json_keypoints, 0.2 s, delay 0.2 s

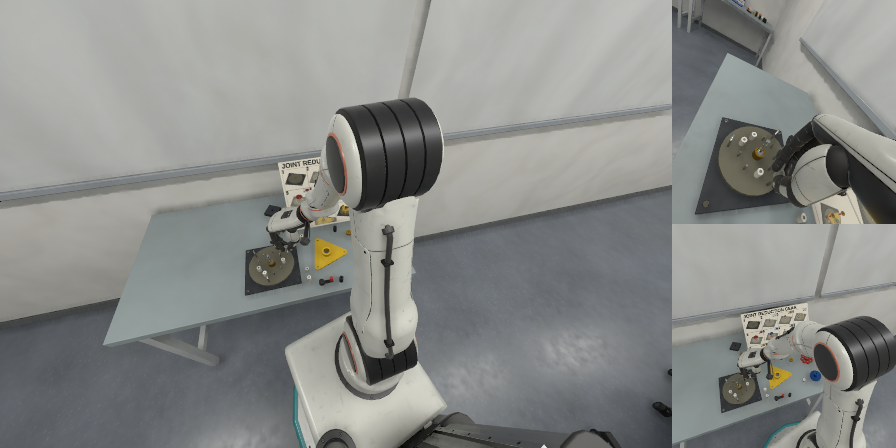R 514 64 101, 2 4 -100, 68 73 5, 3, tips 21 55 176, 34 78 178, 9 80 178, -14 61 80, -31 59 72. Camera 9 121 804, 56 -30 -77, -47 -88 0
{"arm": {"points": [511.2, 58.7, 220.9, 505.9, 55.4, 100.5, 521.7, 72.5, 101.5], "thumb": [21.5, 54.7, 176.3], "index": [33.9, 78.5, 177.9], "middle": [8.6, 80.0, 177.7], "ring": [-14.1, 61.3, 79.8], "little": [-31.0, 59.5, 72.4]}}

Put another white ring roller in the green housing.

{"arm": {"points": [532.1, 86.4, 188.1, 529.9, 86.1, 67.7, 545.2, 98.8, 69.1], "thumb": [21.0, 63.0, 173.9], "index": [32.9, 74.4, 175.9], "middle": [9.0, 75.5, 175.9], "ring": [-14.3, 61.7, 79.4], "little": [-30.3, 59.0, 72.9]}}
